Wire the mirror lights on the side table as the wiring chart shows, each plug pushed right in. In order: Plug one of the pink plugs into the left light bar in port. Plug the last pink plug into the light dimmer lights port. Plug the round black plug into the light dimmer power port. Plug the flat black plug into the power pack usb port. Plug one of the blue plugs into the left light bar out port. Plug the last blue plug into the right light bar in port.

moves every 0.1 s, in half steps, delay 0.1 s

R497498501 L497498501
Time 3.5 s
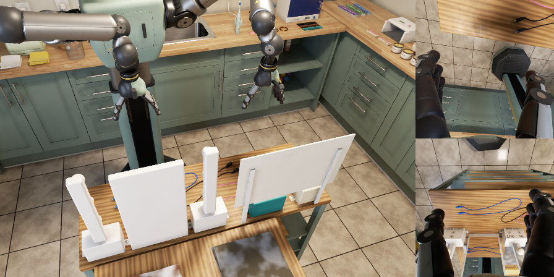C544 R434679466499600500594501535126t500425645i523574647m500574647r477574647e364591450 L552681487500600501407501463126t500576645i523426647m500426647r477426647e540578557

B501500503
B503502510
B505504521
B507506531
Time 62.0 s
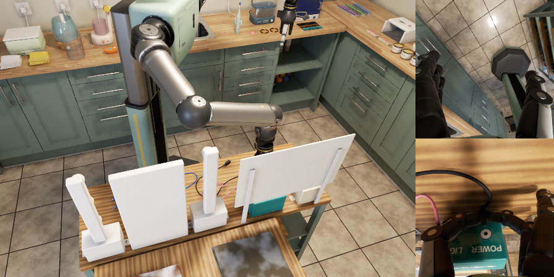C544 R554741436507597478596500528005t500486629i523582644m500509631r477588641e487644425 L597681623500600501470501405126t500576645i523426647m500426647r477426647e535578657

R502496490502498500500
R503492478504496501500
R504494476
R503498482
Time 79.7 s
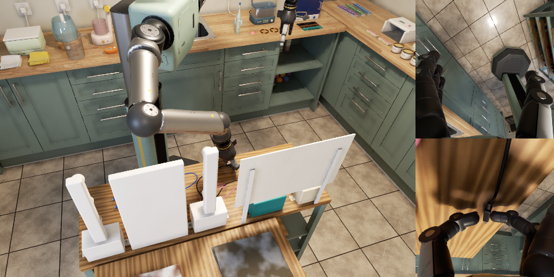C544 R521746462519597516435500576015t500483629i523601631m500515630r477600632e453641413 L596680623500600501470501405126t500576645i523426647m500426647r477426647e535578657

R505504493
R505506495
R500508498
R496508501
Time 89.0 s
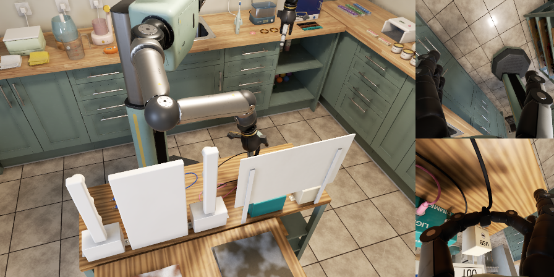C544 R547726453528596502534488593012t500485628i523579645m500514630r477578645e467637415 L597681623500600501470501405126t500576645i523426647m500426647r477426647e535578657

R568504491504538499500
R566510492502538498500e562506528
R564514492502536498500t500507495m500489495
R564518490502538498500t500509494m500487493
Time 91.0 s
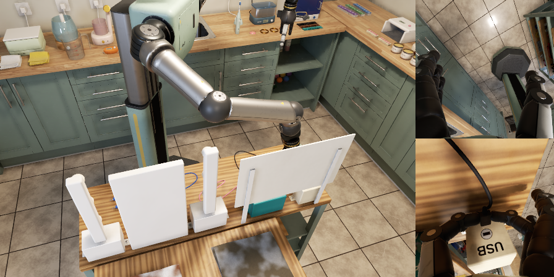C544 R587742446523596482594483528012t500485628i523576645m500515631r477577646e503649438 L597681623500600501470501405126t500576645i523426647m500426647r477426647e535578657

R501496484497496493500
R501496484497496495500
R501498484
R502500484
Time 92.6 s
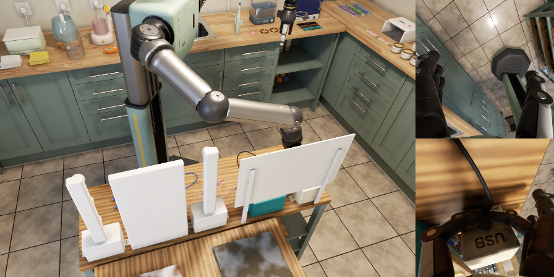C544 R589742439527594480593480532011t500486628i523577645m500514630r477578645e502648436 L596681623500600501470500405126t500576645i523426647m500426647r477426647e535578657

R503498480
R504498476
R504498474
R504496476
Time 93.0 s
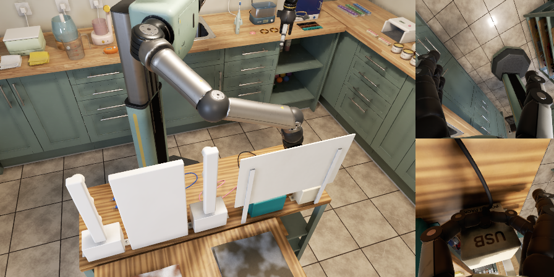C544 R589742438527594480593481532011t500486628i523577645m500514630r477578645e502648436 L596681623500600501470500405126t500576645i523426647m500426647r477426647e535578657

hold
Rm500476484
hold
hold
Re500504502
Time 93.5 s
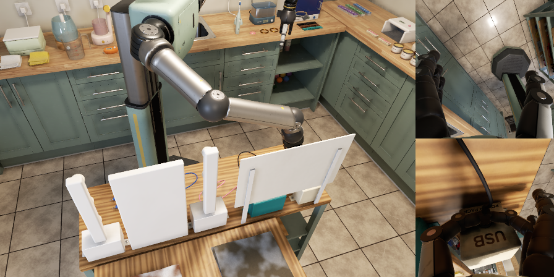C544 R589742437527594480593481532010t500486628i523577645m500514630r477578645e502648436 L596681623500600501470500405126t500576645i523426647m500426647r477426647e535578657

Re493524503
Re491536505
Re491538507
Re491538509
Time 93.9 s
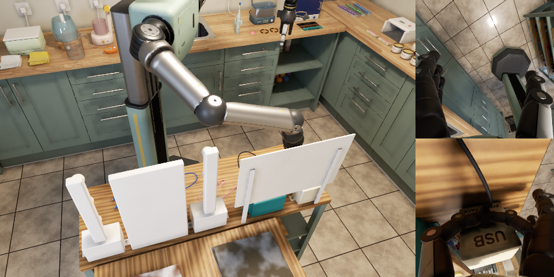C544 R589742437527594481593481533010t500486628i523577645m500514630r477578645e500652436 L596681623500600501470500405126t500576645i523426647m500426647r477426647e535578657

R503494478e492536511
Re492536511
Re492534513
R503494478498504498500e489546519
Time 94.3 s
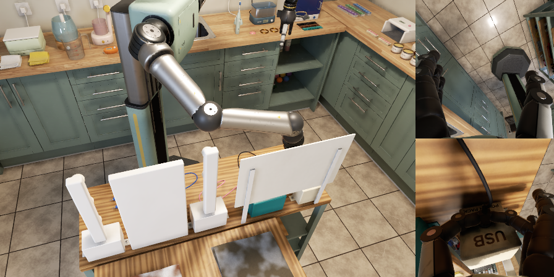C544 R589742437527594481593481533010t500486628i523577645m500514630r477578645e498660438 L596681623500600501470500405126t500576645i523426647m500426647r477426647e535578657

Re486562526
Re492546523
R501494478e495534519
Re497534522
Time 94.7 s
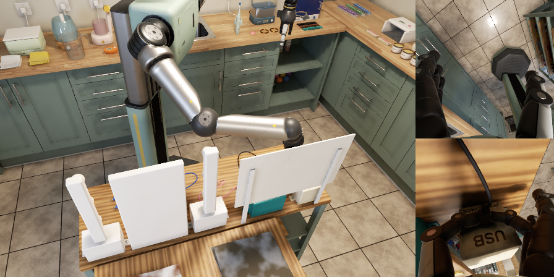C544 R589742437527594480593480532010t500485628i523577645m500513630r477578645e496669442 L596681623500600501470500405126t500576645i523426647m500426647r477426647e535578657

R501494478e496532524
Re496530524
Re498528526
Re498528526
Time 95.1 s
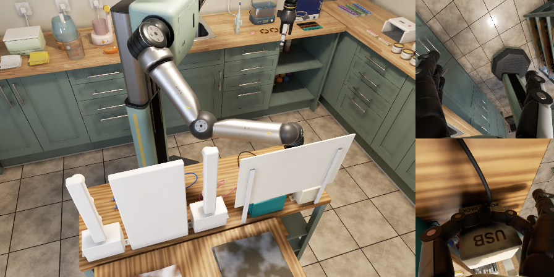C544 R590742437527594480593480532010t500485628i523577645m500513630r477578645e494678447 L596681623500600501470500405126t500576645i523426647m500426647r477426647e535578657

R499494480e498526528
Re497526530
Re498524528
R499494480e498524528
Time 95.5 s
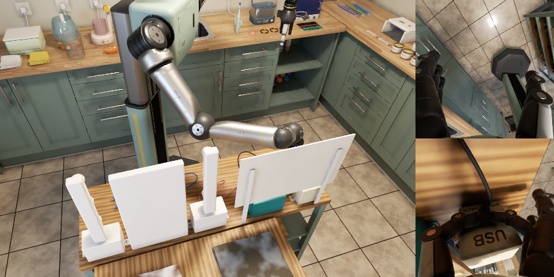C544 R590742437527594480592480532010t500486628i523577645m500513630r477578645e493685454 L597681623500600501470500405126t500576645i523426647m500426647r477426647e535578657

Re496522528
Re496518526
R497494479e496516524
Re497516522
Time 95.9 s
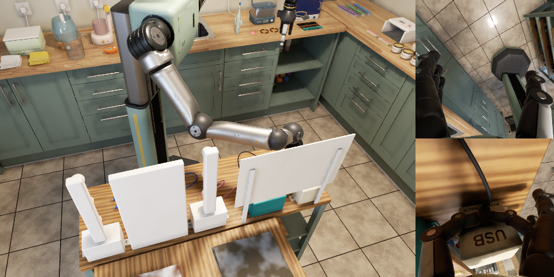C544 R590742437527594480592480533010t500486628i523577645m500513630r477578645e491691461 L597681623500600501470500405126t500576645i523426647m500426647r477426647e535578657

Re497514522
Re497510520
Re499508516
Rt500511494m500481489e500508514
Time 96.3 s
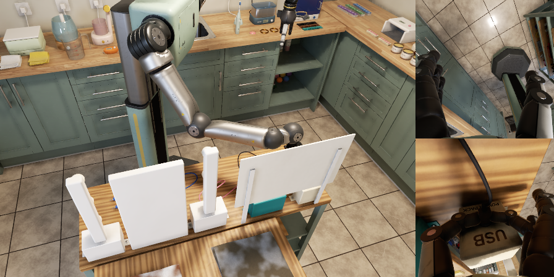C544 R590742437527594480592480533010t500486628i523577645m500514630r477578645e489695467 L597681623500600501470500405126t500576645i523426647m500426647r477426647e535578657

R494494487t500504498m500493497
R493494493t500499500m500499500
R492494497m500499500
R492494501t500499499m500499499
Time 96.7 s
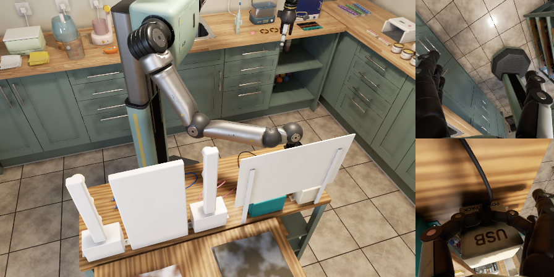C544 R590742437527594480593480532013t500485628i523577645m500516631r477578645e488698470 L597681623500600501470501405126t500576645i523426647m500426647r477426647e535578656

R489488506t500498500m500498499
R484476512t500496500m500500498
R469462517500500502500m500500497
R450454523499502504500i500502499r500502499
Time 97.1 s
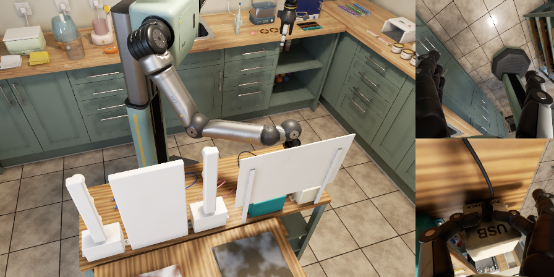C544 R587738439527594480593480532017t500483628i523577645m500517631r477578645e487699471 L597681623500600501470501405126t500576645i523426647m500426647r477426647e535578657

R426456521499506506500t500498501i500512494m500501500r500512493
R406464518497508506500t500498501i500517491m500501501r500517490
R391474509497512504500i500516490r500518488
R391484501499516504500i500512491r500513491
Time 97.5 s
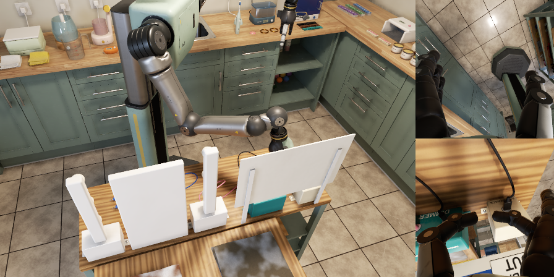C544 R571729443524594477594483528020t500481628i523590639m500519630r477590639e481705481 L597681623500600501470501405126t500576645i523426647m500426647r477426647e535578657

R389490495501520506500i500509493r500509493
R390492491501524506500i500508494r500506495
R388496488499526506500
R389498487499528504500
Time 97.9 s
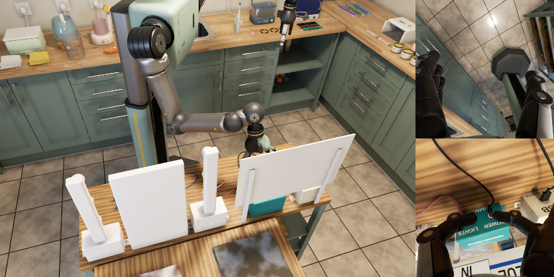C544 R547727442517595474598486513021t500480629i523602630m500519631r477601631e467712490 L597681623500600501470501405126t500576645i523426647m500426647r477426647e535578657

R389500485501530504500r500501499
R391500483501532504500t500499500
R390500481501532504500
R390502481501534504500
